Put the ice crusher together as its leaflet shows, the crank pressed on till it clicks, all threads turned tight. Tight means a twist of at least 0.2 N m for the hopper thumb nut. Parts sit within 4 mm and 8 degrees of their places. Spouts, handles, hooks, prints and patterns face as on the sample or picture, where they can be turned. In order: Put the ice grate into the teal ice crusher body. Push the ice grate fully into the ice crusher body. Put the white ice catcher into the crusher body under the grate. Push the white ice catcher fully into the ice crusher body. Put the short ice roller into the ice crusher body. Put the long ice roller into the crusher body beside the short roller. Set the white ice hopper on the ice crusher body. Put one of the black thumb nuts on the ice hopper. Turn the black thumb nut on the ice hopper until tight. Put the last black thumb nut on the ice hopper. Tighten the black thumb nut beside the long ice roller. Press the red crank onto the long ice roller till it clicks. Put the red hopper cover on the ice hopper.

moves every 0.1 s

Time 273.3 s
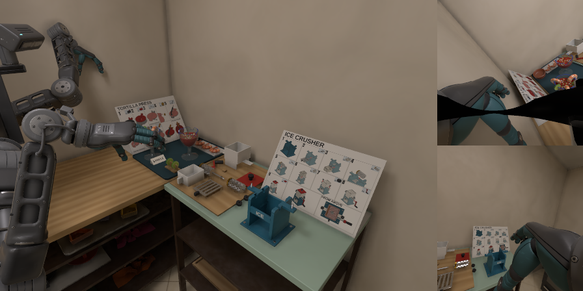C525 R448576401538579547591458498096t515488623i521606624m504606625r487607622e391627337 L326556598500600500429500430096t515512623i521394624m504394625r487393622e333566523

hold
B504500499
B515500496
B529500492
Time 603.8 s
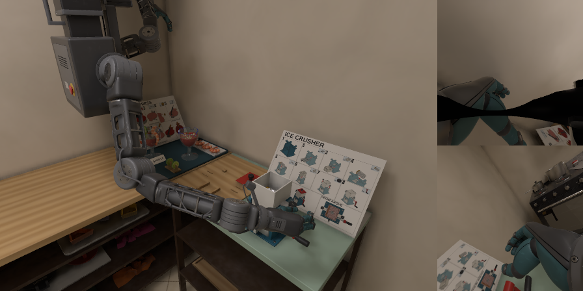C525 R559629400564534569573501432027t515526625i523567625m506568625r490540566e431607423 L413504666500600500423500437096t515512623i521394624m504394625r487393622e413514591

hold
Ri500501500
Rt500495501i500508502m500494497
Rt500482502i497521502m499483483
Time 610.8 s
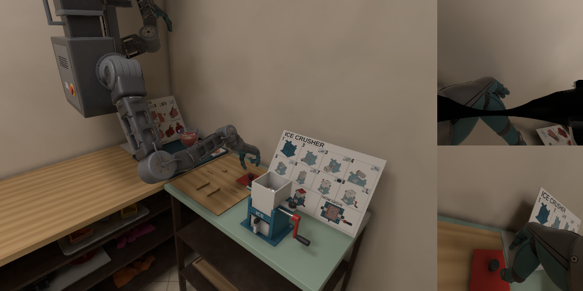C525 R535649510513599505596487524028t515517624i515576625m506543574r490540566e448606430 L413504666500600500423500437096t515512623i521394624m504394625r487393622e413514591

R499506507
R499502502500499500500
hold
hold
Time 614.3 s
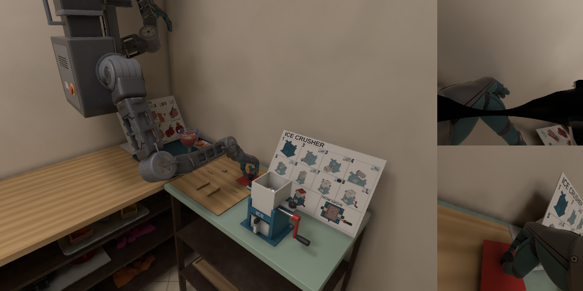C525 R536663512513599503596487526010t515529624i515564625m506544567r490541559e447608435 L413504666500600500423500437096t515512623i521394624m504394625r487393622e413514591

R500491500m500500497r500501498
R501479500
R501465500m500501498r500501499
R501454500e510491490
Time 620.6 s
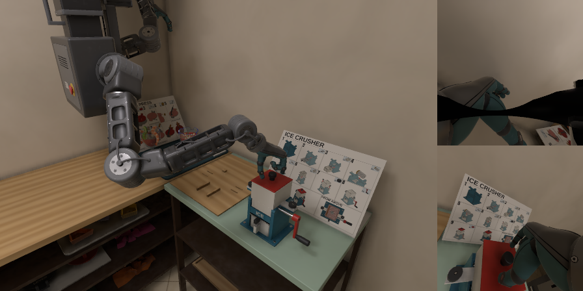C525 R544616437510599503596490525040t515509624i515584625m506544573r490541565e433593406 L413504666500600500423500437096t515512623i521394624m504394625r487393622e413514591

Rm500500502
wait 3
R499495500
R498488500
R497476499
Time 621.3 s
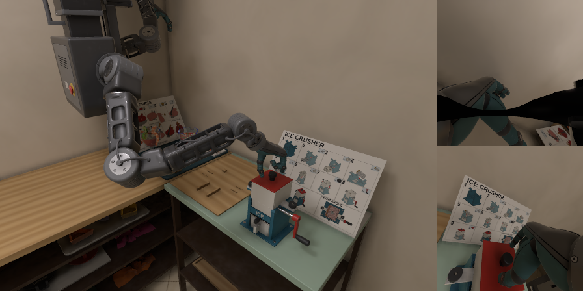C525 R544614437510599503596490525040t515509624i515584625m506543574r490541566e433592406 L413504666500600500423500437096t515512623i521394624m504394625r487393622e413514591

R494468499
R480468501
R465474503
R458481503
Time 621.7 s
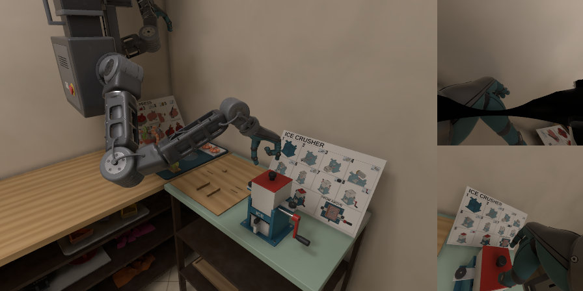C525 R536602437510599503596490525040t515509624i515584625m506543574r490541566e430591404 L413504666500600500423500437096t515512623i521394624m504394625r487393622e413514591

R461485503
R472489502
R482494501
R492497500e493498498
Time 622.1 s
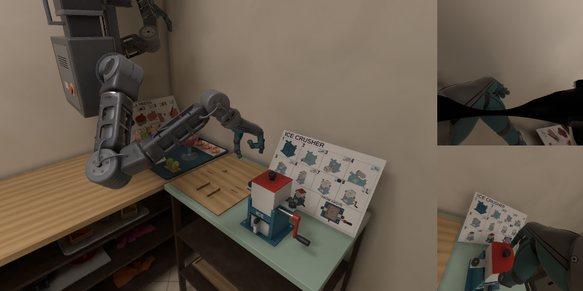C525 R524597438510599503596489525040t515509624i515584625m506543574r490541566e421593405 L413504666500600500423500437096t515512623i521394624m504394625r487393622e413514591

hold
hold
hold
hold
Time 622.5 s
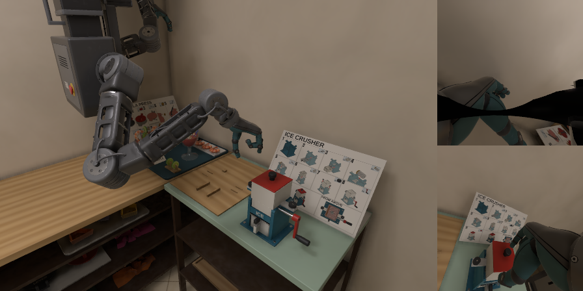C525 R523596438510599503596490525040t515509624i515584625m506543574r490541566e420592404 L413504666500600500423500437096t515512623i521394624m504394625r487393622e413514591

hold
hold
hold
hold
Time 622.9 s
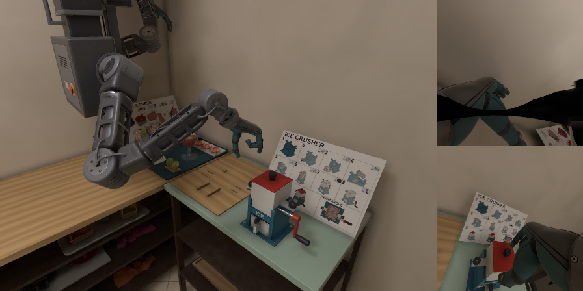C525 R523596438510599503596490525040t515509624i515584625m506543574r490541566e420592404 L413504666500600500423500437096t515512623i521394624m504394625r487393622e413514591

hold
hold
hold
hold
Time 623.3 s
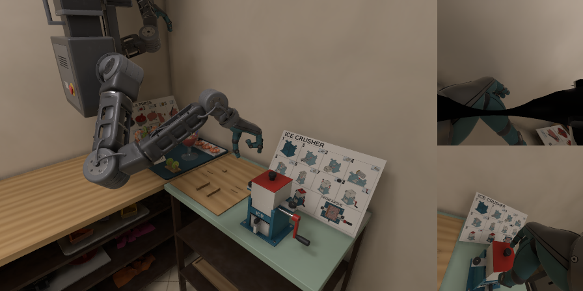C525 R523596438510599503596490525040t515509624i515584625m506543574r490541566e420592404 L413504666500600500423500437096t515512623i521394624m504394625r487393622e413514591

done
